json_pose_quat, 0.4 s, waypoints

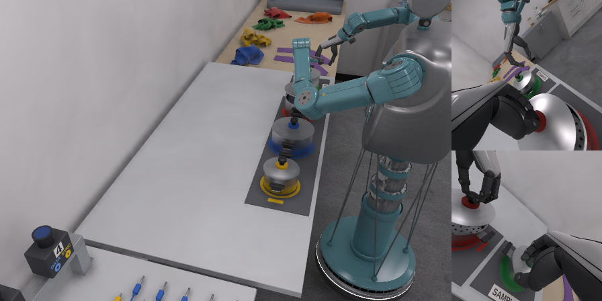R 440 -300 1023, 0 0 -100, 98 17 0, 26, tips 15 26 124, 21 67 125, 4 67 125. L 465 -83 1015, 0 -1 -100, -26 97 -1, 20, tips 18 -29 124, 22 -64 125, 5 -64 125. Base. Camera -59 1418 1796, 42 -68 -60, -85 -52 0
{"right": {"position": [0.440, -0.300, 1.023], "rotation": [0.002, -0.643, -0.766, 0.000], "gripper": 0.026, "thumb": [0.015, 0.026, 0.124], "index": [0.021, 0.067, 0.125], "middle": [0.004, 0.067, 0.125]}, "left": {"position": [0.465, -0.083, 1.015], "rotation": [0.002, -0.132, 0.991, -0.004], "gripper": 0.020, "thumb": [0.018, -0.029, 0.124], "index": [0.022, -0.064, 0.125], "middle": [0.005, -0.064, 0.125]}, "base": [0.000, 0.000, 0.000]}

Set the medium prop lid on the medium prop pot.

{"right": {"position": [0.440, -0.299, 1.023]}, "left": {"position": [0.456, -0.080, 0.979], "rotation": [-0.001, -0.132, 0.991, -0.009], "gripper": 0.004, "thumb": [0.021, -0.062, 0.110], "index": [0.020, -0.042, 0.116], "middle": [0.005, -0.053, 0.120]}}
